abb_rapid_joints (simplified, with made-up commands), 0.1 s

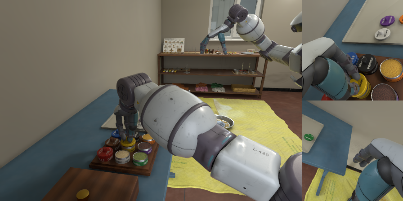R joints 117 76 -43 126 -97 97 -135, 591 -364 1117, 0 0 -100, 100 0 0, 119, tips 21 -14 152, 30 130 154, 6 130 155. L joints 95 66 -48 97 84 -68 -8, 789 407 879, -1 0 -100, -84 54 0, 4, tips 21 -45 153, 34 -68 155, 9 -69 154. Torso joints 285. Base. Camera 439 960 1265, 39 -85 -35, -91 -40 -2
T_ROB_R: MoveAbsJ [116.9,76.2,-43.0,126.0,-97.0,97.2,-134.9], v10, fine, tool0;
T_ROB_R: g_MoveTo 119.0;
T_ROB_R: Set_thumb [21.3,-13.5,151.9];
T_ROB_R: Set_index [30.0,129.6,153.6];
T_ROB_R: Set_middle [5.7,130.2,154.5];
T_ROB_L: MoveAbsJ [95.1,65.7,-48.2,96.7,83.9,-67.9,-7.6], v10, fine, tool0;
T_ROB_L: g_MoveTo 3.7;
T_ROB_L: Set_thumb [21.4,-44.7,152.6];
T_ROB_L: Set_index [33.7,-68.5,154.8];
T_ROB_L: Set_middle [8.5,-69.1,153.9];
Set_torso [285.2];
Set_base [0.0,0.0,0.0];

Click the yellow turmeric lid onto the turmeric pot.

T_ROB_L: MoveAbsJ [93.6,65.8,-48.3,96.7,83.4,-66.4,-7.9], v100, fine, tool0;
T_ROB_L: g_MoveTo 0.0;
T_ROB_L: Set_thumb [22.5,-57.5,148.6];
T_ROB_L: Set_index [31.8,-61.6,151.7];
T_ROB_L: Set_middle [8.0,-63.9,152.0];
